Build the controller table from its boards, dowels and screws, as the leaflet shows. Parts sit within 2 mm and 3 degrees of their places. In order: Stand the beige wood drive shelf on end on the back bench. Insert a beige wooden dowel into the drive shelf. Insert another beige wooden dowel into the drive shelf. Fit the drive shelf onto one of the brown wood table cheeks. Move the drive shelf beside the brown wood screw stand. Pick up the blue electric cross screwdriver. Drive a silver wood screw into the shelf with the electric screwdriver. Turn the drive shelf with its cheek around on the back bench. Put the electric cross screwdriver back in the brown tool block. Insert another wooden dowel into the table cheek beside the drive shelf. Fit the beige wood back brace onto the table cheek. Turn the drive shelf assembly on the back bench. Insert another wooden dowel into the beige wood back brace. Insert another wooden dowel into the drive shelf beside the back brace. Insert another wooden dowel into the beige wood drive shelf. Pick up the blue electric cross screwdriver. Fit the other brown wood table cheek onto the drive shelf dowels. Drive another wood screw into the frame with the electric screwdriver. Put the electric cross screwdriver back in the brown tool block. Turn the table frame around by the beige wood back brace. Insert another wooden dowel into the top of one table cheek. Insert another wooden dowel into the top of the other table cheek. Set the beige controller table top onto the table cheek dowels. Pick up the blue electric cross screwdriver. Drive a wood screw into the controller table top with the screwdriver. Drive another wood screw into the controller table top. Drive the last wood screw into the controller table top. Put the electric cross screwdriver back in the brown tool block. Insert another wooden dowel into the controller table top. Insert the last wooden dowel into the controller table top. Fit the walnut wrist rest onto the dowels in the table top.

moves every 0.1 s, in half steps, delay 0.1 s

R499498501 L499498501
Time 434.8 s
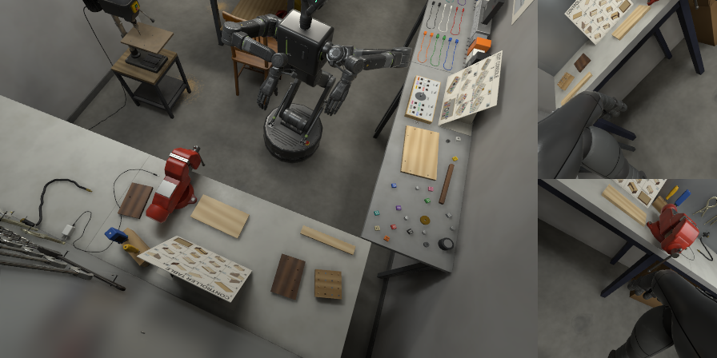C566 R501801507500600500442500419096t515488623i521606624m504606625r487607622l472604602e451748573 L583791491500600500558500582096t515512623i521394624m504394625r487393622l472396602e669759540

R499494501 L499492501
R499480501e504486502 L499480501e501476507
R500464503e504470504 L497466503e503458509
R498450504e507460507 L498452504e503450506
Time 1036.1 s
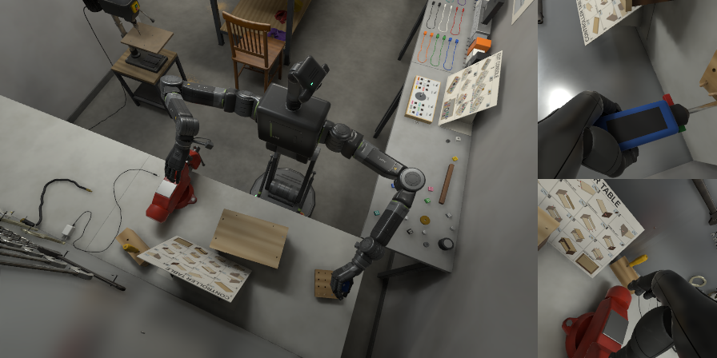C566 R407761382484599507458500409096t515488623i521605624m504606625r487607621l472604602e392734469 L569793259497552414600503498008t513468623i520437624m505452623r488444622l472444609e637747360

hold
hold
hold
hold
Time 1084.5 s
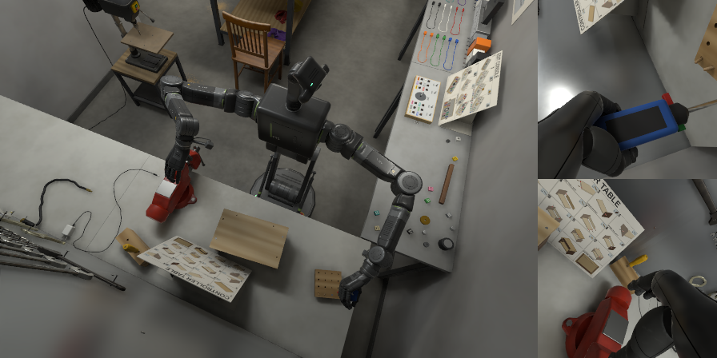C566 R407761382484599507458500409096t515488623i521605624m504606625r487607621l472604602e392735469 L576793251498550414600502498008t512468623i520437624m505452623r488446621l472445609e635751358

hold
hold
hold
hold
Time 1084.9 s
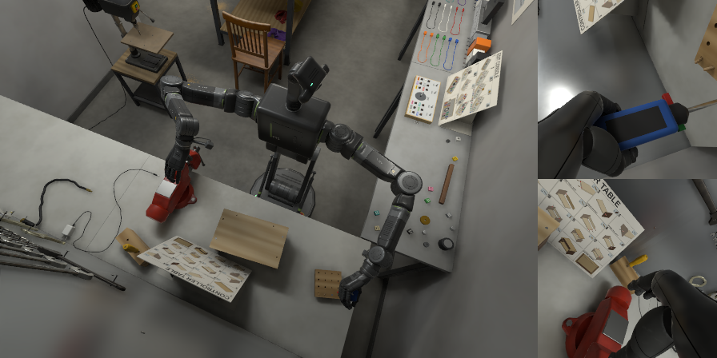C566 R407761382484599507458500409096t515488623i521605624m504606625r487607621l472604602e392735469 L576793251497550414600502498008t512468623i520437624m505452623r488446621l472445609e635751358

hold
hold
hold
hold
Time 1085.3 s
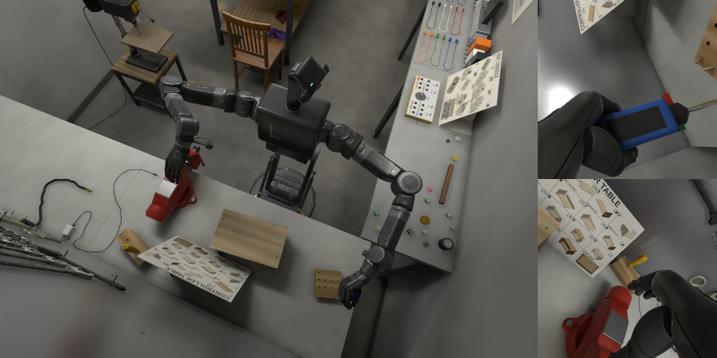C566 R407761382484599507458500409096t515488623i521605624m504606625r487607621l472604602e392735469 L576793251497550414600502498008t512468623i520437624m505452623r488446621l472445609e635751358

hold
hold
Lt501488497r501501500
hold
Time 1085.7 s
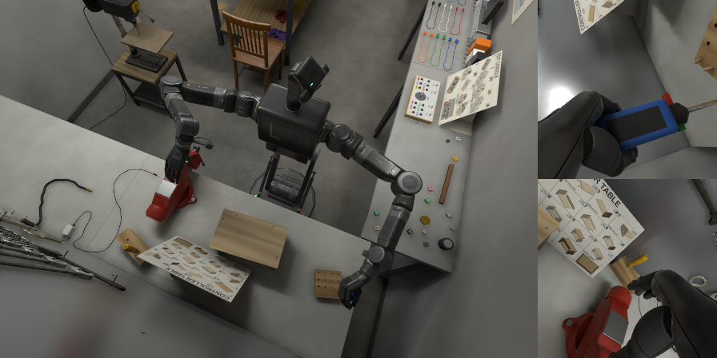C566 R407761382484599507458500409096t515488623i521605624m504606625r487607621l472604602e392735469 L576793251497550414600502498008t512468623i520437624m505452623r488446621l472445609e635751358

hold
hold
hold
hold
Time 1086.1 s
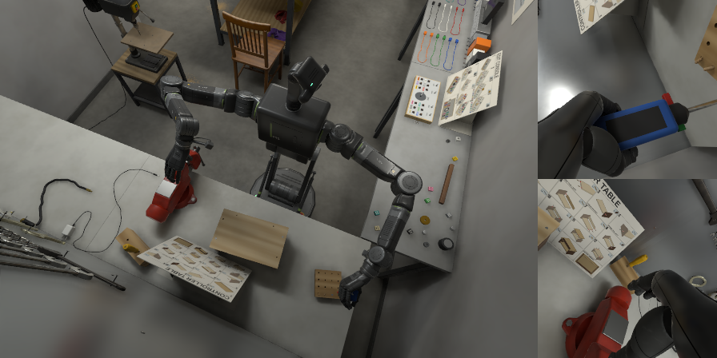C566 R407761382484599507458500409096t515488623i521605624m504606625r487607621l472604602e392735469 L576793251497550414600502498008t512467623i520437624m505452623r489445621l472445609e635751358

hold
L500484500
L499464501
L496442504499502501500
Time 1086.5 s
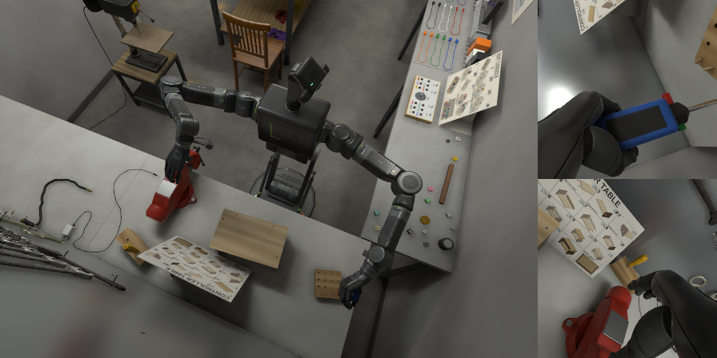C566 R407761382484598507458500409096t515488623i521605624m504606625r487607621l472604602e392735469 L576791251497551414600502498008t513468623i520437624m505452623r489445621l472445609e635750358

Re500500500 L488436511499508501500e506478506
L470430526500516503500
L448428538500524503500
L429436548500528500500
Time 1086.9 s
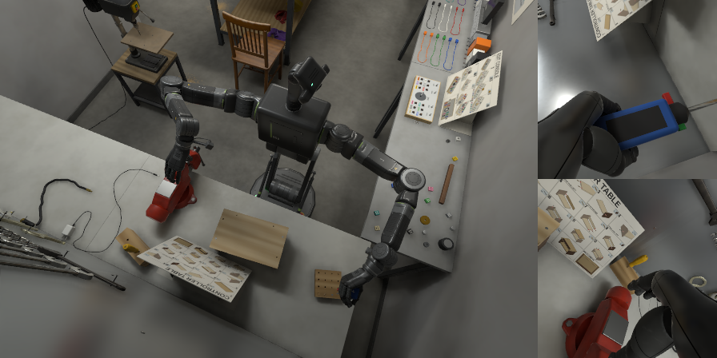C566 R407761382484598507458500409096t515488623i521605624m504606625r487607621l472604602e392735469 L571779254490550414599503490008t513468623i520437624m505452623r489445621l472445609e636747359

L417442552500528500500
L411448554501526501500
L408454557500524503500
L408460557499522501500e485480487
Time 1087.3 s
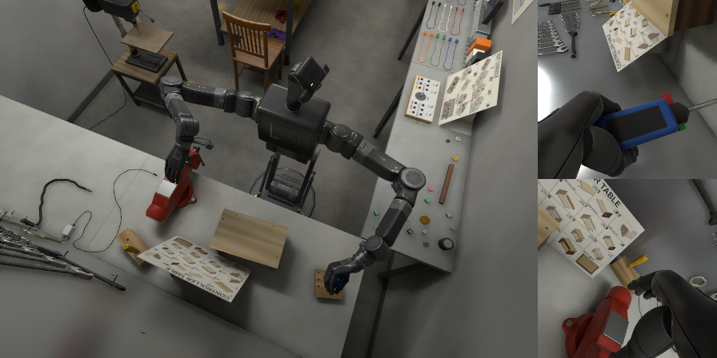C566 R407761382484598508458500409096t515488623i521605624m504606625r487607621l472604602e392735469 L553768264473550417596504471008t513468623i520437624m505452623r489445621l472445609e635745358

L408464557500520500500
L405464560501520501500
L405470560501520501500t499488497r500502499
L402472560500520500500e467478474
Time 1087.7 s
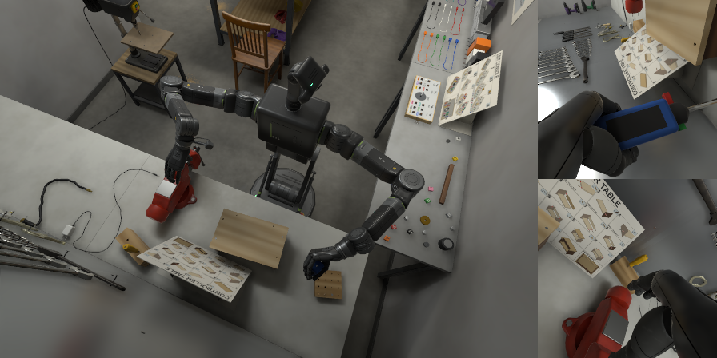C566 R407761382484598508458500409096t515488623i521605624m504606625r487607621l472604602e392735469 L533761276461549422590504458008t513468623i520437624m505452623r489445621l472445609e631741354

L405472560500518500500e464474474
L405474560500518500500e461474474
L405474563499518501500e454472472
L405476563500518500500e448468472
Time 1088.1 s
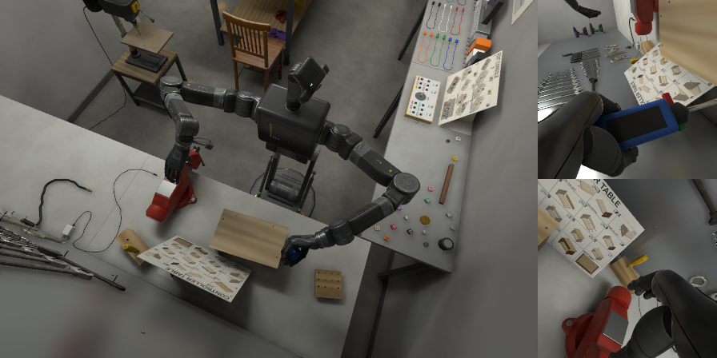C566 R407761382484598507458500409096t515488623i521605624m504606625r487607621l472604602e392735469 L513756288451549428584504446008t512467623i520437624m505452623r488446621l472445609e623736349

L405478563500516500500e443468472
L408480563500516500500e443470474
L406482564500516500500e436468476
L409482564500516500500e433470478
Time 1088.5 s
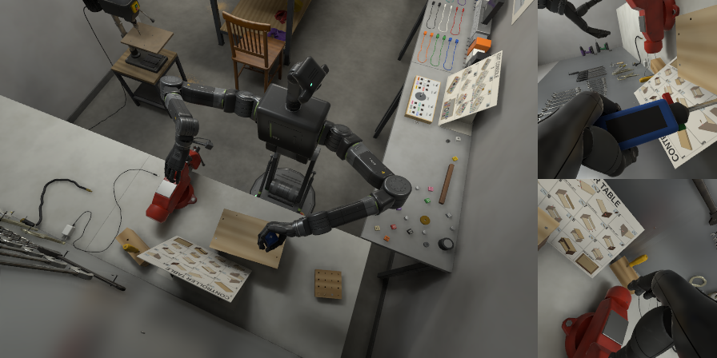C566 R407761382484599507458500409096t515488623i521605624m504606625r487607621l472604602e392735469 L492752301443549434577504436008t512467623i520437624m505452623r488446621l472445609e612730343

L409482564500518500500e428472480
L409486567500518500500
L409486567500516500500
L411492566500516500500e417482488
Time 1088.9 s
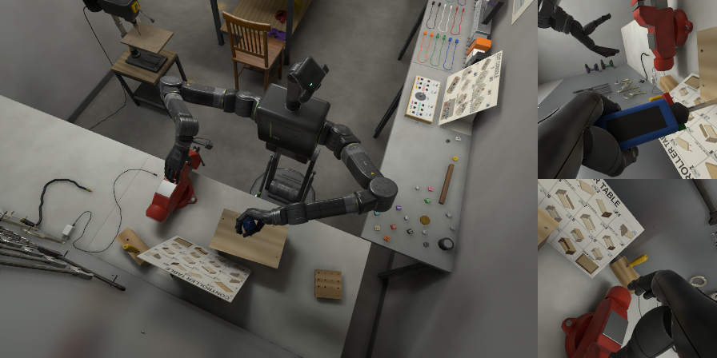C566 R407761382484599507458500409096t515488623i521605624m504606625r487607621l472604602e392735469 L472750314435549441569504427008t512467623i520437624m505452623r488446621l472445609e596723338

L409494567500518500500t498488497r500501500e414486491
L412500567500518500500
L415506567499518499500
L422518563499520499500
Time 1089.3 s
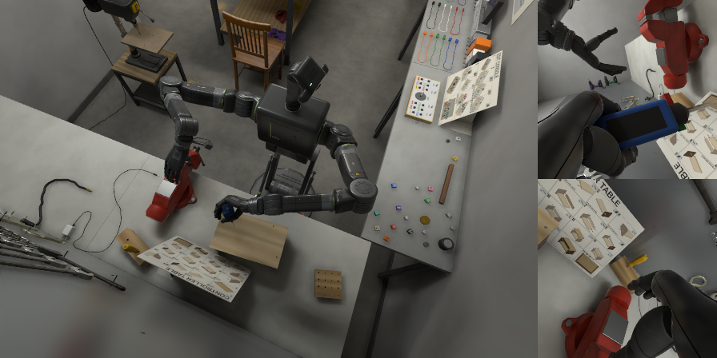C566 R407761382485599507458500409096t515488623i521605624m504606625r487607621l472604602e392735469 L451750328429549450559503419008t512467623i520437624m505452623r488445621l472445609e579721336

L431528558501520499500e422534494
L457532538501514499500
L478528521500508500500
L495516510
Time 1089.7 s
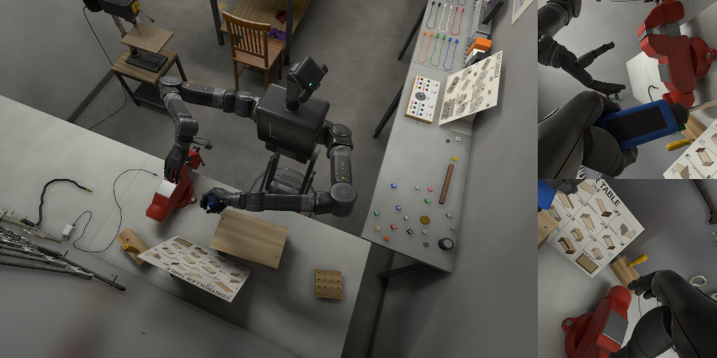C566 R407761382485599507458500409096t515488623i521605624m504606625r487607621l472604602e392735469 L438756338424550458549502413008t512467623i520437624m505452623r488445621l472445609e563726334

hold
hold
L504496502
hold
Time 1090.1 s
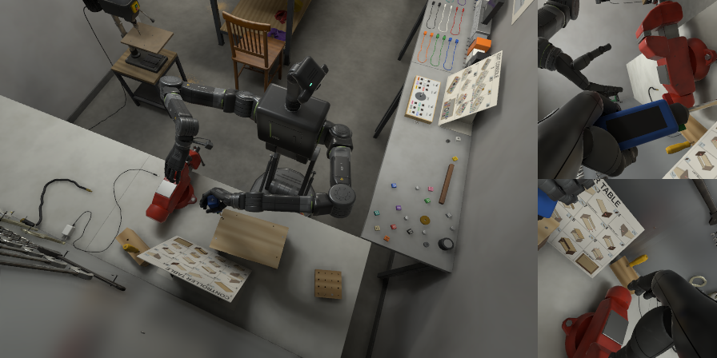C566 R407761382484599507458500409096t515488623i521605624m504606625r487607621l472604602e392735469 L437758339424550459549503413008t512467623i520437624m505452623r488445621l472445609e562728334

hold
hold
L508496500
hold
hold
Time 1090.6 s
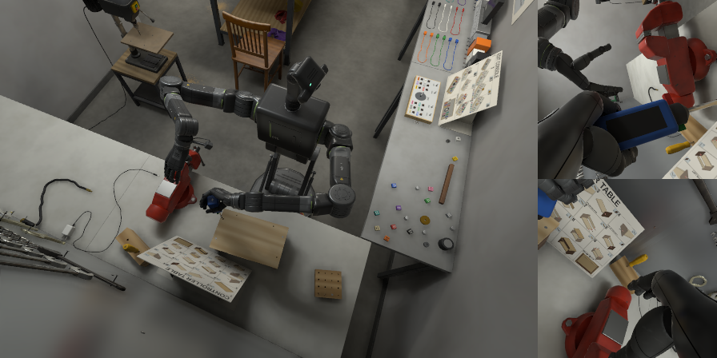C566 R407761382485599507458500409096t515488623i521605624m504606625r487607621l472604602e392735469 L438758339424550459549503413008t512467623i520437624m505452623r488445621l472445609e562728334

hold
hold
hold
hold
Lt500488497
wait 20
L504504499500500497500
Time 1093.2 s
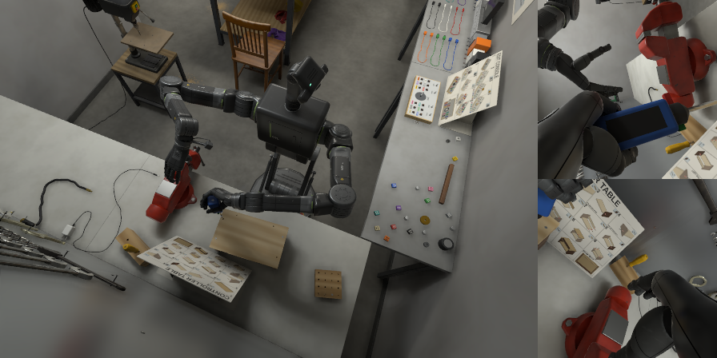C566 R407761382485599507458500409096t515488623i521605624m504606625r487607621l472604602e392735469 L438758339424550459549503413008t512467623i520437624m505452623r488445621l472445609e563728334

L504512499499500496500
L503512500
L500508503
L501506501
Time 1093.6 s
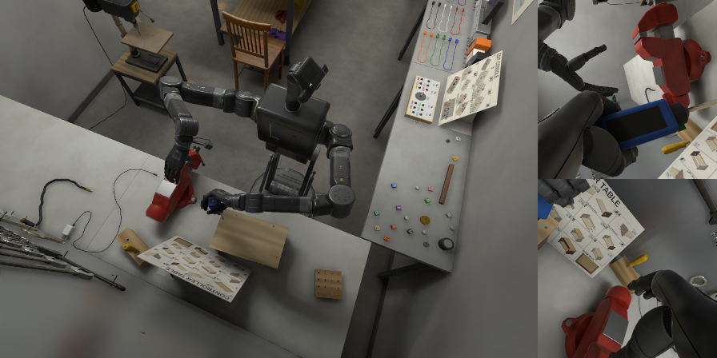C566 R407761382485599507458500409096t515488623i521605624m504606625r487607621l472604602e392735469 L438760338424551459549501413008t512467623i520437624m505452623r488445621l472445609e562729334

L503506500
L504504502
L504500502
hold
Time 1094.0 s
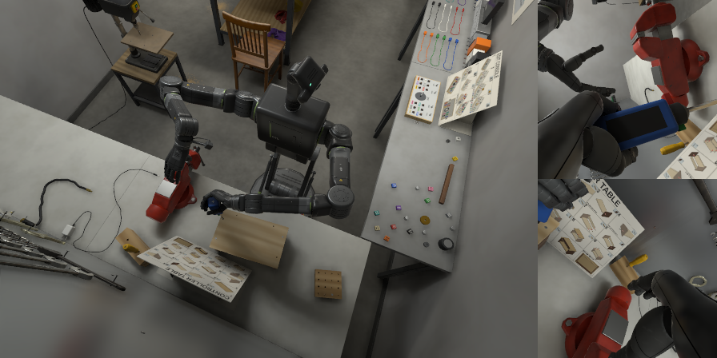C566 R407761382485599507458500409096t515488623i521605624m504606625r487607621l472604602e392735469 L437762338424551459549501413008t512467623i520437624m505452623r488445621l472445609e562730334

hold
hold
hold
L504506502
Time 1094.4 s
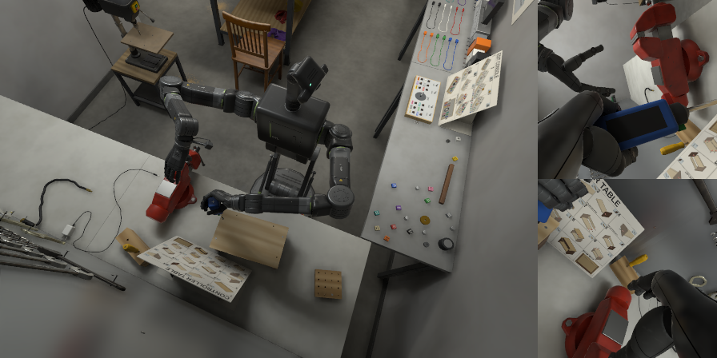C566 R407761382485599507458500409096t515488623i521605624m504606625r487607621l472604602e392735469 L437762338424551459549501413008t512467623i520437624m505452623r488445621l472445609e562730334

L504516502t501478492i500514496m500503499r500503499
L504520502t504466485i500520493m500506497r500505498
L504516502t504466485i500521492
L504518502
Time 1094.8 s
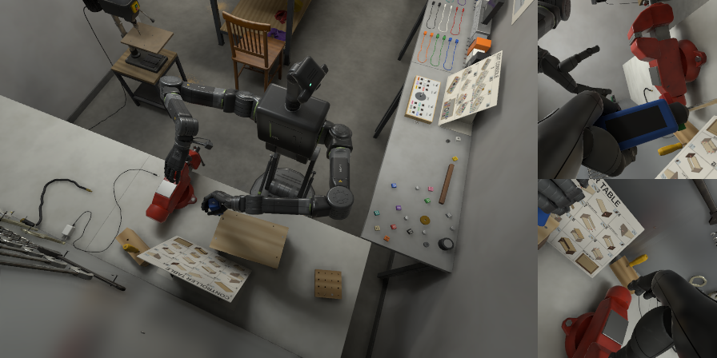C566 R407761382485599507458500409096t515488623i521605624m504606625r487607621l472604602e392735469 L437765338424550459549501413004t512465622i520438624m504453622r488446621l472445609e562732333

L504526502i500519493e496510498
L501530501m501505497e496512498
L501536501t509465483i501517494m501504498r500502499e496512498
hold
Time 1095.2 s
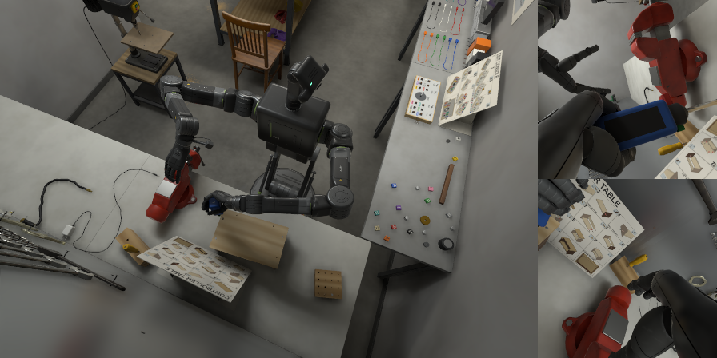C566 R407761383484599507458500409096t515488623i521605624m504606625r487607621l472604602e392735469 L438765339424550458549502413004t510466622i519439623m505454622r488446620l472445609e561732333

L503536497
hold
L504536499
hold
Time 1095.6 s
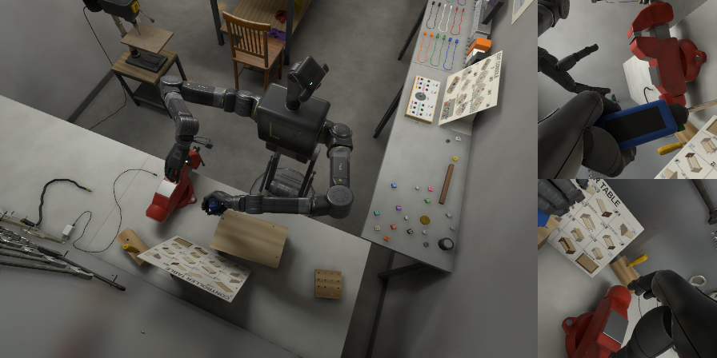C566 R407761383485599507458500409096t515488623i521605624m504606625r487607621l472604602e392735469 L437766338424550458549502413004t511465622i520439623m505454622r488446620l472445609e561731333

hold
L503536500
hold
hold
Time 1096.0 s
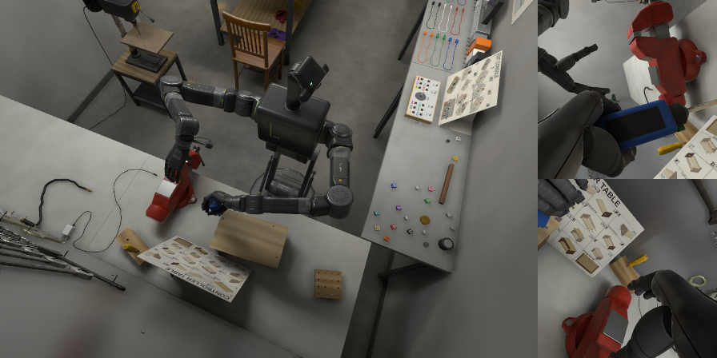C566 R407761383484599507458500409096t515488623i521605624m504606625r487607621l472604602e392735469 L437766338424550458549502413004t511465622i520439623m505454622r488446620l472445609e561732333

L506536500
hold
hold
hold
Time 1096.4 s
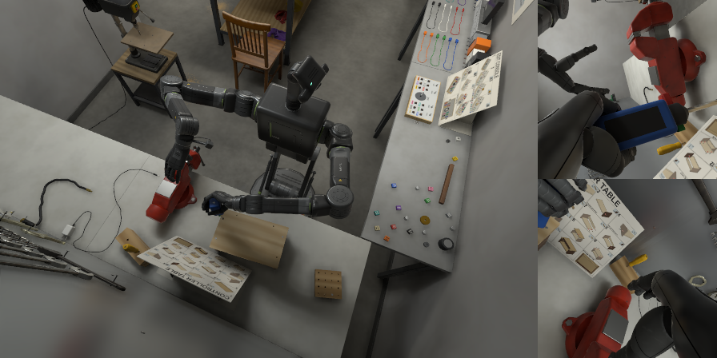C566 R407761383484599507458500409096t515488623i521605624m504606625r487607621l472604602e392735469 L438766339424550458550502413004t511465622i520439623m505454622r488446620l472445609e561732333

L503534500
L503534500
hold
hold
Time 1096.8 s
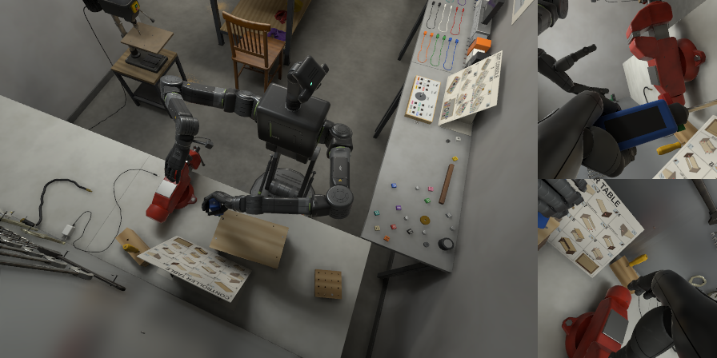C566 R407761382484599507458500409096t515488623i521605624m504606625r487607621l472604602e392735469 L437767338424550458550502413004t511465622i520439623m505454622r488446620l472445609e561732333

L504534502
hold
hold
hold
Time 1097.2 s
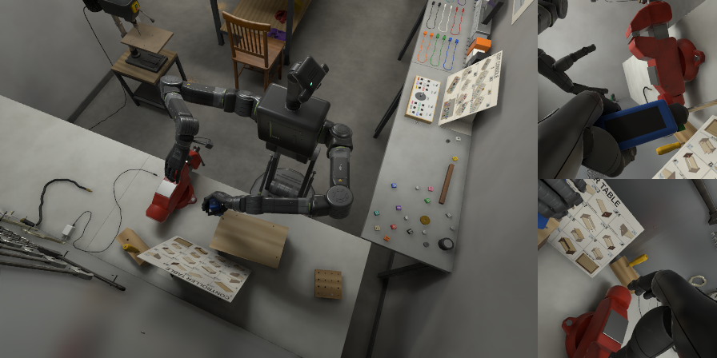C566 R407761382484599507458500409096t515488623i521605624m504606625r487607621l472604602e392735469 L437767338425550458550502413004t511465622i520439623m505454622r488446620l472445609e561732333

L503532500
L504532502
L504532502
hold
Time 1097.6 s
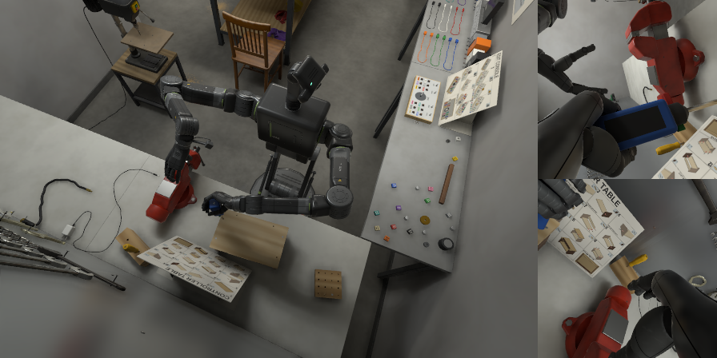C566 R407761382484599507458500409096t515488623i521605624m504606625r487607621l472604602e392735469 L437767338425550458550502413004t511465622i520439623m505454622r488446620l472445609e561732333

hold
L504532502
hold
hold
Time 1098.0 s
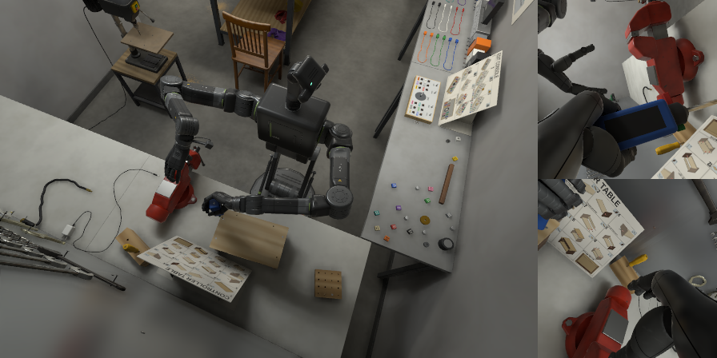C566 R407761382485599507458500409096t515488623i521605624m504606625r487607621l472604602e392735469 L437768338425550457550502413004t511465622i520439623m505454622r488446620l472445609e561732333

L504532502
hold
hold
hold
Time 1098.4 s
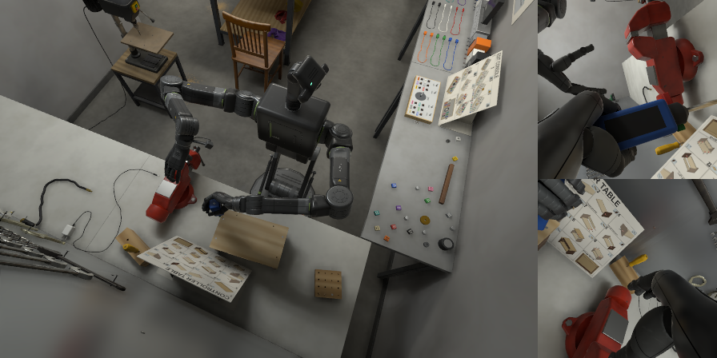C566 R407761382484599507458500409096t515488623i521605624m504606625r487607621l472604602e392735469 L437768338425550457550501413004t511465622i520439623m505454622r488446620l472445609e561732333

L504530502
L504530502
L504530502
L504530502
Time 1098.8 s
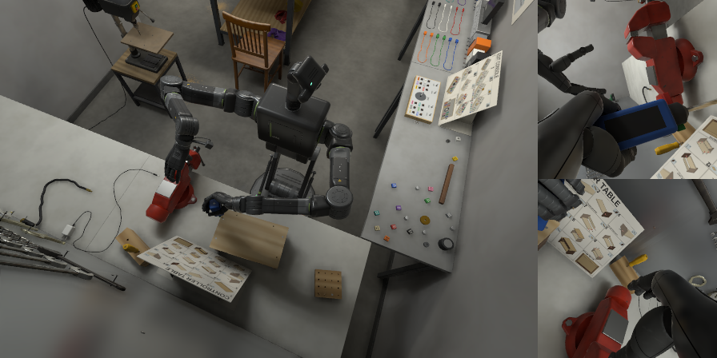C566 R407761382485599507458500409096t515488623i521605624m504606625r487607621l472604602e392735469 L437768338425550457550501413004t511465622i520439623m505454622r488446620l472445609e561732333

L504530502
L504530502
hold
L504530502
